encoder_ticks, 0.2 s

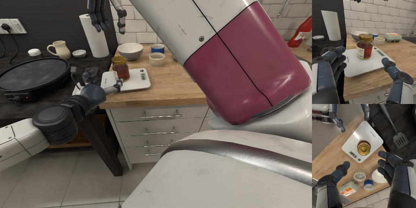R joints 149 -13 -53 59 -138 94 135, 653 -347 233, 0 0 -100, 98 19 0, 70, tips 0 -45 145, 23 42 146, 0 43 147, -23 43 146. L joints 102 9 80 100 -7 31 6, 598 -246 86, 49 -86 -13, -87 -50 0, 90, tips 0 54 145, 23 -53 146, 0 -53 146, -23 -53 146. Torso joints 130. Camera 194 -61 361, 47 -54 -70, -75 -66 0
3747,1903,1446,2718,480,3120,3585,70,0,-45,145,23,42,146,0,43,147,-23,43,146,3209,2155,2960,3190,1966,2404,2121,90,0,54,145,23,-53,146,0,-53,146,-23,-53,146,130

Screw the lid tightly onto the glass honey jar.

done
